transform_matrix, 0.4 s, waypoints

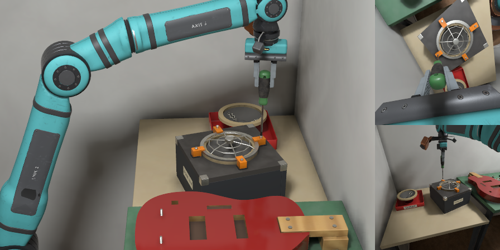R 744 -298 1098, 0 0 -100, -72 69 0, 31. Base. Camera -357 -1456 1814, 52 72 -47, 81 -59 -2
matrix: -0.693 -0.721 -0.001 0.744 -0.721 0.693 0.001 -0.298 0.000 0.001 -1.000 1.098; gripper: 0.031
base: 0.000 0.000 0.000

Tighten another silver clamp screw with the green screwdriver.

matrix: -0.966 0.259 0.001 0.742 0.259 0.966 0.004 -0.299 0.000 0.004 -1.000 1.095; gripper: 0.022
